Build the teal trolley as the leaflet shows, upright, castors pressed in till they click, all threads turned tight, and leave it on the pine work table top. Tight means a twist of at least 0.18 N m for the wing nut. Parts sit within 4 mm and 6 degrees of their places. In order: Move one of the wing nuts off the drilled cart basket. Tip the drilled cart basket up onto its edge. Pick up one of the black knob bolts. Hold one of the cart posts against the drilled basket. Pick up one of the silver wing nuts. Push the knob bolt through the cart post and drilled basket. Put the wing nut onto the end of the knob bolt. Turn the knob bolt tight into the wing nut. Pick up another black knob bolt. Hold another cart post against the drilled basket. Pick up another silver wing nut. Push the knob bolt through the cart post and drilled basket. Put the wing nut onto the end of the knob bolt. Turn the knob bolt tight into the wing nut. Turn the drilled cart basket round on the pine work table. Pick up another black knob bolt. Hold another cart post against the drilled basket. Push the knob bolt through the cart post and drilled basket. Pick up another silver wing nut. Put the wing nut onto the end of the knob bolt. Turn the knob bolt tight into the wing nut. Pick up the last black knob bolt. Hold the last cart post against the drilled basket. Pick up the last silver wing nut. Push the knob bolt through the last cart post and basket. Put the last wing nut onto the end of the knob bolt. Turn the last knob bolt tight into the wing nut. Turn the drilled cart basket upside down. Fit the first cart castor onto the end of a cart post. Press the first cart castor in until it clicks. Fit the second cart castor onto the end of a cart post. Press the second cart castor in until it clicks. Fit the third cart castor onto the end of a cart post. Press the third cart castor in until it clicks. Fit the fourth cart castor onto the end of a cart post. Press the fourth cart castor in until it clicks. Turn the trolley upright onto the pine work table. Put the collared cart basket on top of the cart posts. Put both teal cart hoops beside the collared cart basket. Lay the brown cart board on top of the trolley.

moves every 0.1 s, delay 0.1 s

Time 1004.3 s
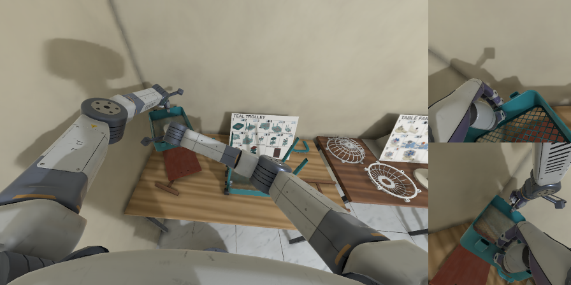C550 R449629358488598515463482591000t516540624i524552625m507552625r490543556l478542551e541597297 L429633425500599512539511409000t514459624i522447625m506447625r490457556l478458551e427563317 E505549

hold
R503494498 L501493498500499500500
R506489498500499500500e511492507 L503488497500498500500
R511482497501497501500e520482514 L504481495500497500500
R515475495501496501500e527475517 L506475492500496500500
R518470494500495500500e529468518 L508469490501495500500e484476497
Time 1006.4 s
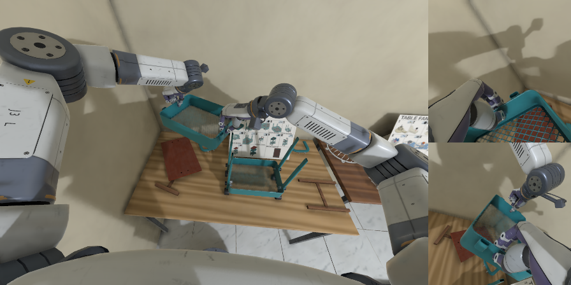C550 R513596343479597509418478552000t516541624i524552625m507552625r490543556l478542551e612575287 L458597387491598515584516449000t514459624i522447625m506448625r490457556l478458551e424528314 E505549

R548500494501485500500 L530499463500485500500e526495503
R546500494500485500500 L530499462500485501500e528495502
R545500494500485500500 L531499462500486501500e528498502
R545499495501486500500 L532499462500486500500e527500502
R542500495501486500500 L531500464500486500500e527503502
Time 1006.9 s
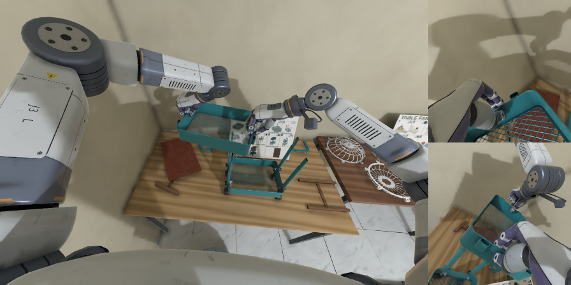C550 R541596340477597504406476525000t516541624i524552625m507552625r490543556l478542551e625574271 L476596365486598514595517476000t514459624i522447625m506448625r490457556l478458551e440525316 E505549

R536500495501488500500 L528500467500487500500e528499500
R526500497500491500500 L521500476499490500500e522498499
R516498498500494500500 L513499485499494500500e516496498
R507499499t503531484 L506501492499497499500e509496498
hold
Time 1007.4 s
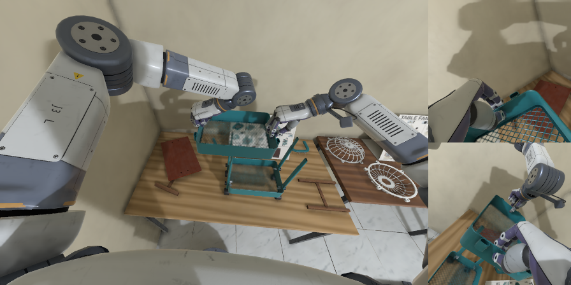C550 R555596338475597502404475509000t516541624i524552625m507552625r490543556l478542551e626573269 L486596352483598512598518492000t514459624i521447625m506448625r490457556l478458551e449525316 E505549

hold
L500499500
B500499500
B500491500
B500476500
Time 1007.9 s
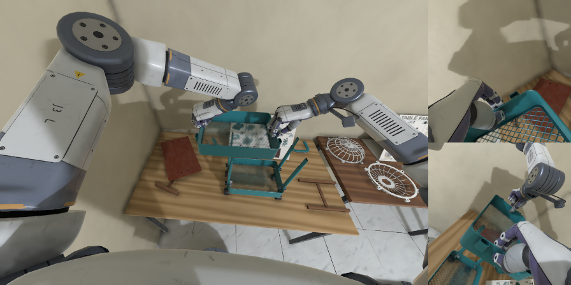C550 R556596338476597501403476508000t516540624i524552625m507552625r490543556l478542551e628573268 L487596352484598511598517493000t514459624i522447625m506448625r490457556l478458551e452524315 E505549

B500461500
B500451499
B500447499
R504499499 B500450500
B500459500
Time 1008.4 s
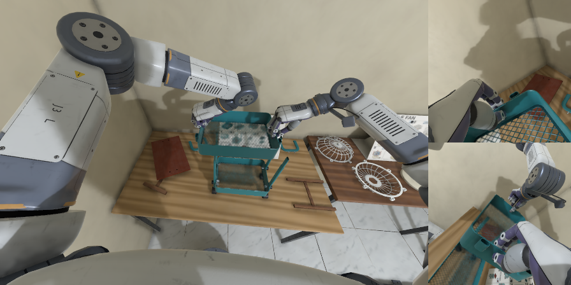C550 R555596338475597501403475508000t516540624i524552625m507552625r490543556l478542551e628573268 L487596352484598511598517493000t514459624i522447625m506448625r490457556l478458551e451524315 E505549

Lt504467483m499519488 B500473500
B500489500
hold
hold
hold
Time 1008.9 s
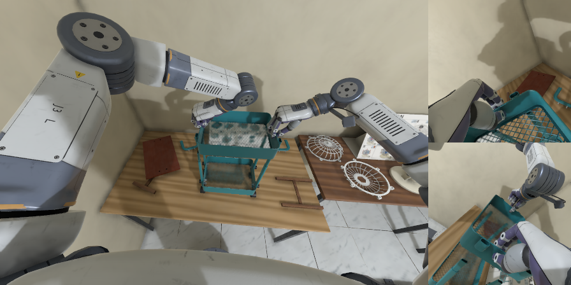C550 R555596338475597501403475508000t516540624i524552625m507552625r490543556l478542551e626573268 L487596352484598511598517493000t514459624i522447625m506448625r490457556l478458551e450524315 E505549

hold
hold
hold
hold
hold
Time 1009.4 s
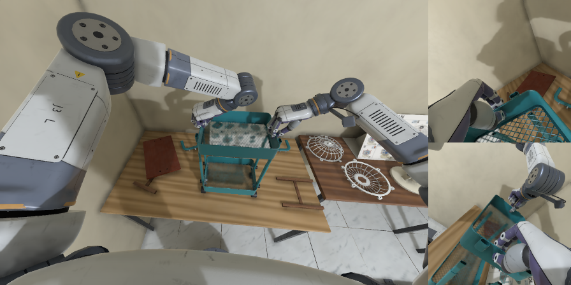C550 R556596338476597501403476508000t516540624i524552625m507552625r490543556l478542551e626573268 L487596352484598511598517493000t514459624i522447625m506448625r490457556l478458551e450524315 E505549

R499500499 L499500499
R500503499 L500502499
R501506499 L501506499
R501508500 L501508499
R500509500 L500509499
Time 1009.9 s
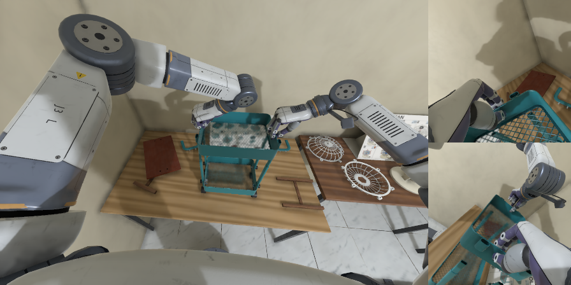C550 R556598338476597501403476508000t516540624i524552625m507552625r490543556l478542551e627574268 L487598352484598511598517493000t514459624i522447625m506448625r490457556l478458551e450525316 E505549

R499510499 L499510500
R499510499 L500510500
R500509499 L500509499
R501509499 L501509499
R500510499 L501509499
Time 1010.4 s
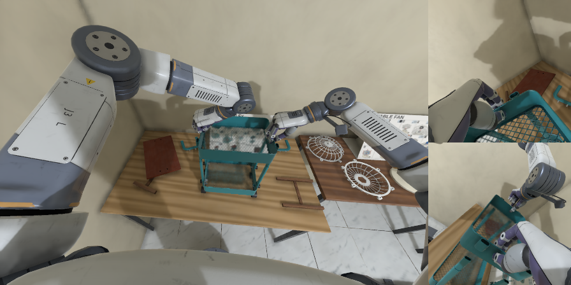C550 R556604338476597501403476508000t516540624i524552625m507552625r490543556l478542551e627576267 L487604351484598511598517493000t514459624i522447625m506448625r490457556l478458551e451528316 E505549

R500510499 L500510499
R500510500 L500510499
R500510500 L500510499
R500510499 L500509499
R500509499501500501500 L500509499
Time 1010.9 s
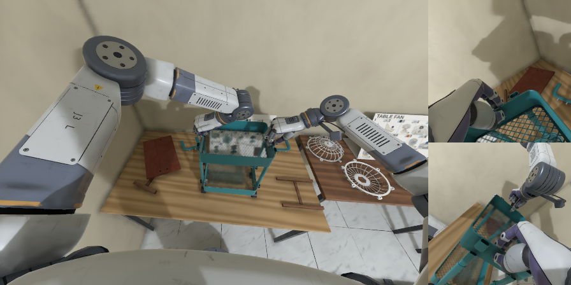C550 R556610338476597501403476508000t516540624i524552625m507552625r490543556l478542551e626579266 L487610351484598511598517493000t514459624i522447625m506448625r490457556l478458551e452532317 E505549

R499508499 L500508499500500501500
R499506499 L500506499
R500503499 L500503500
R500501500 L500501500
hold
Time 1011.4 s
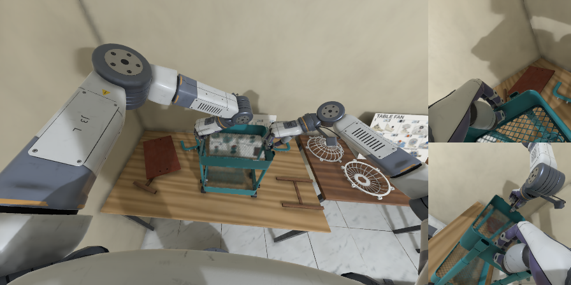C550 R556614338475597502404475508000t516540624i524552625m507552625r490543556l478542551e626580265 L487614351483598511598518493000t514459624i522447625m506448625r490457556l478458551e453535318 E505549

L500499499
hold
hold
hold
R499498499 L499499499
R499498498
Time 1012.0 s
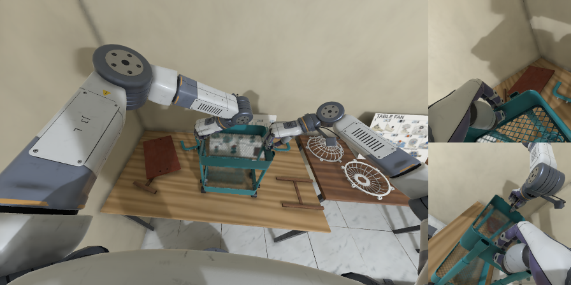C550 R556614338475597502404475508000t516540624i524552625m507552625r490543556l478542551e626580265 L487614351483598511598518493000t514459624i522447625m506448625r490457556l478458551e453535318 E505549

hold
L500499499
hold
hold
R500499500
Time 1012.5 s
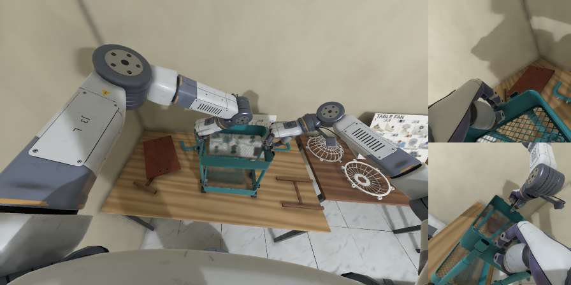C550 R556614337475597502404475508000t516540624i524552625m507552625r490543556l478542551e626580265 L487614351483598511598518493000t514459624i522447625m506448625r490457556l478458551e453535318 E505549

hold
R501498500 L501499499500499500500
R501498501500499500500
hold
L500499500
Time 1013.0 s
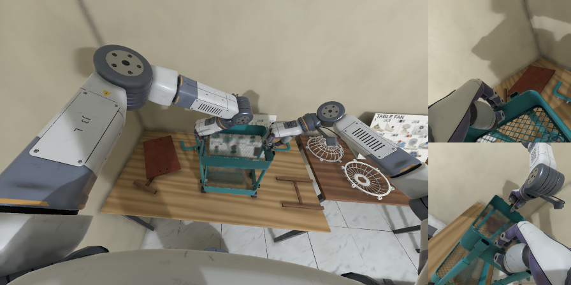C550 R556614338475597502403475508000t516540624i524552625m507552625r490543556l478542551e626580266 L487614351483598511598518494000t514459624i522447625m506448625r490457556l478458551e453536318 E505549

R500498500
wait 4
R500499500 L500498500
hold
R501499500 L501498500
Le502497499
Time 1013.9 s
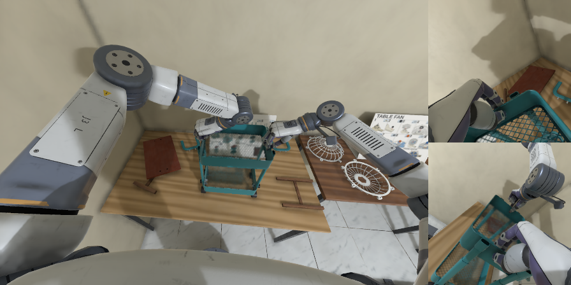C550 R556614338475597502403475508000t516540624i524552625m507552625r490543556l478542551e626580266 L488614351483598511598518494000t514459624i522447625m506448625r490457556l478458551e453535318 E505549

Lt503468483i498515493m499520487
hold
hold
Li500518491
L500499499
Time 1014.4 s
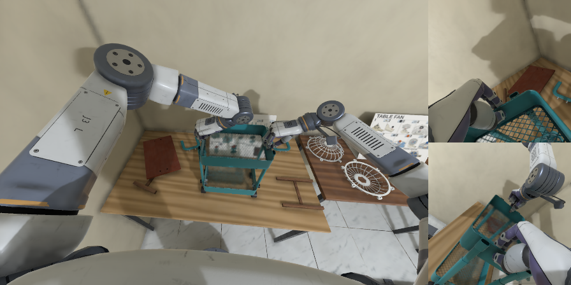C550 R556614338475597502403475508000t516540624i524552625m507552625r490543556l478542551e626580266 L488614351483598511598518494000t514459624i519447625m505448625r490457556l478458551e454535318 E505549

L500500499
R500501499 L500501499i498514494m499519487
R499502499 L500502500
R499503500 L500503500
R500503500 L500503499
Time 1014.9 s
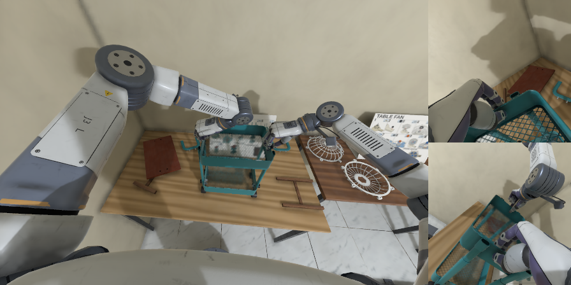C550 R556615338475597502403475508000t516540624i524552625m507552625r490543556l478542551e626581266 L488615352483598511598518494000t515459624i522447625m506448625r490457556l478458551e454535318 E505549

R500503499 L500503499
R500504499499500500500 L500504499
R500503500 L500504499
R500502500 L500504500
hold
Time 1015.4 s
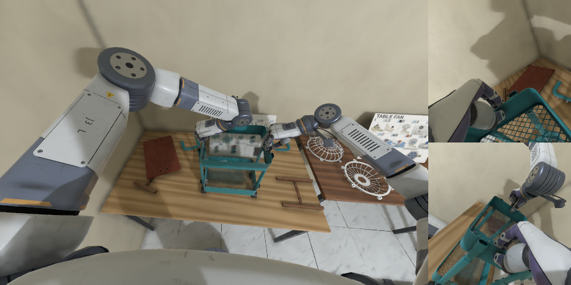C550 R556617339475597501403475508000t515540624i524552625m507552625r490543556l478542551e625582266 L488616352483598511598518494000t515459624i522447625m506448625r490457556l478458551e454537318 E505549

hold
L500503500
hold
hold
R501499501 L500502500
R501498501 L500501500
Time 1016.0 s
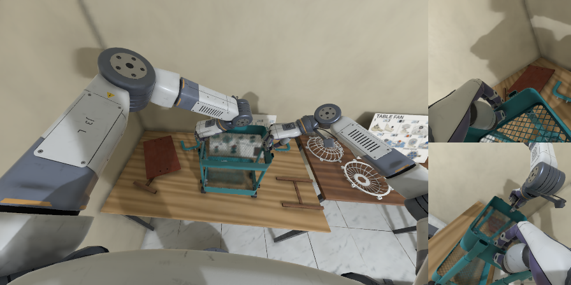C550 R556617339475597501403475508000t515540624i524552625m507552625r490543556l478542551e625582266 L488616352483598511598518494000t515459624i522447625m506447625r490457556l478458551e454537319 E505549

R500496501 L500499500
R500494500 L500496500
R500491500e502494501 L500494500
R500492499 L500493500
R500494499 L500495499
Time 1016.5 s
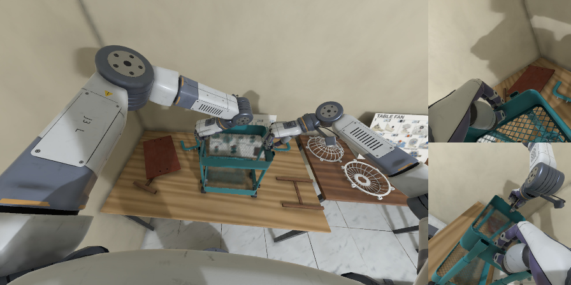C550 R556615338475597501403475508000t515540624i524552625m507552625r490543556l478542551e626580266 L488615351483598511598518494000t515459624i522447625m506448625r490457556l478458551e454536318 E505549

R500496499 L500496500
L500497500
R500499500
hold
hold
hold
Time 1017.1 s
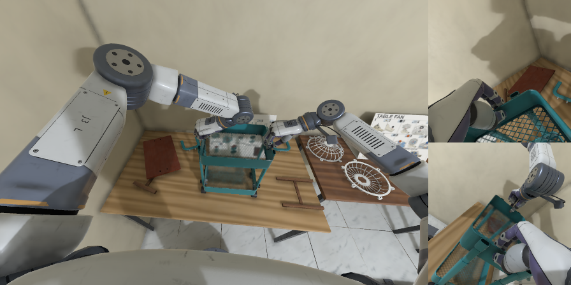C550 R556614338475597501403475508000t515540624i524552625m507552625r490543556l478542551e626580266 L488614351483598511598518494000t515459624i522447625m506448625r490457556l478458551e453535318 E505549

L500500500
hold
R499499500 L499500500
L499499500
hold
Lt501468484m499520487
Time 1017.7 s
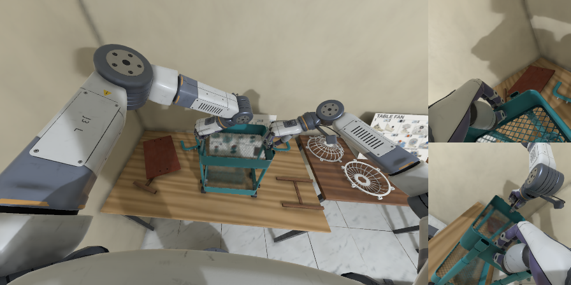C550 R556614339475597501403475508000t515540624i524552625m507552625r490543556l478542551e626580267 L488614352483598511598518494000t515459624i522447625m506448625r490457556l478458551e453535318 E505549

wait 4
R501500499 L501499499
R501500499501500500500
hold
hold
R500499500 L500500500
